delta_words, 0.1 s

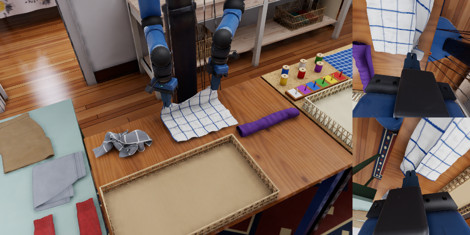R -93 765 874, 1 100 -1, 91 -1 -42, 2. L 114 765 965, -11 99 -7, -34 2 94, 2. Base. Camera 872, -5 70 72, 100 7 0

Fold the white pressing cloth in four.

R right 7 up 1 near 17 tipaway 1 ccw 2 close 2 L right 8 up 1 near 16 tipaway 1 ccw 7 tipleft 3 close 2 B500500500
